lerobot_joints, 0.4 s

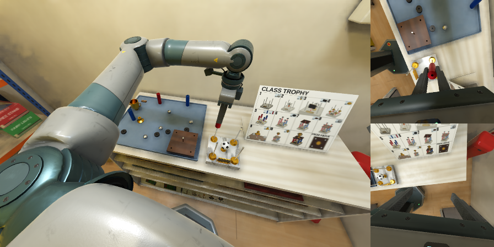R joints 118 59 -93 106 -70 106 -131, 527 -373 355, 0 0 -100, 0 -100 0, 128. L joints 95 27 -85 112 -84 95 1, 533 75 204, 0 0 -100, 99 11 0, 25. Torso joints 680. Head 28 49. Camera 125 35 603, 58 31 -75, 47 -88 0
{"right_j1.pos": 118.5, "right_j2.pos": 59.3, "right_j3.pos": -93.4, "right_j4.pos": 105.5, "right_j5.pos": -70.0, "right_j6.pos": 106.2, "right_j7.pos": -131.4, "right_grip.pos": 100, "left_j1.pos": 94.6, "left_j2.pos": 27.3, "left_j3.pos": -84.9, "left_j4.pos": 111.6, "left_j5.pos": -83.9, "left_j6.pos": 95.1, "left_j7.pos": 1.2, "left_grip.pos": 19, "t1.pos": 680.2, "pan.pos": 27.8, "tilt.pos": 48.7}

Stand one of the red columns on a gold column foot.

{"right_j1.pos": 118.5, "right_j2.pos": 59.3, "right_j3.pos": -93.4, "right_j4.pos": 105.5, "right_j5.pos": -70.0, "right_j6.pos": 106.2, "right_j7.pos": -131.4, "right_grip.pos": 100, "left_j1.pos": 89.1, "left_j2.pos": 27.5, "left_j3.pos": -88.1, "left_j4.pos": 112.3, "left_j5.pos": -90.5, "left_j6.pos": 91.6, "left_j7.pos": 1.3, "left_grip.pos": 0, "t1.pos": 680.2, "pan.pos": 27.8, "tilt.pos": 48.7}
